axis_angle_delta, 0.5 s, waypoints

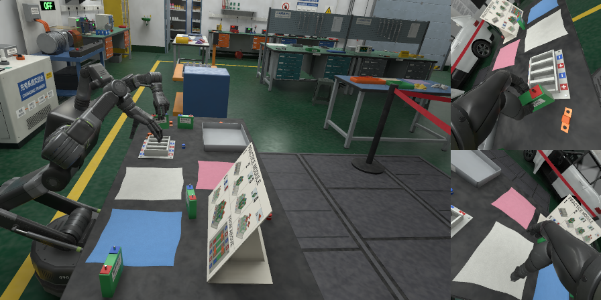R 447 -232 1005, 0 0 -100, 100 0 0, 96, tips 15 -12 123, 21 106 124, 4 106 125, -13 107 122, -28 104 102. L 439 202 938, 0 0 -100, -49 87 0, 22, tips 14 -27 124, 23 -63 126, 6 -64 125, -10 -43 56, -22 -42 51. Base. Camera 674 -1367 1513, 9 90 -44, 100 -6 8

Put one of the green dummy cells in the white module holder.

right position: 0.0 -0.1 0.0; rotation: 0.39 -0.90 0.20 0.1
left position: 0.4 -6.7 -0.5; rotation: -0.01 0.01 -1.00 26.6; gripper: 0.7; thumb: 0.2 -2.0 -0.6; index: -0.2 1.1 -0.3; middle: -0.1 1.0 -0.4; ring: 0.0 0.0 0.0; little: 0.0 0.0 0.0
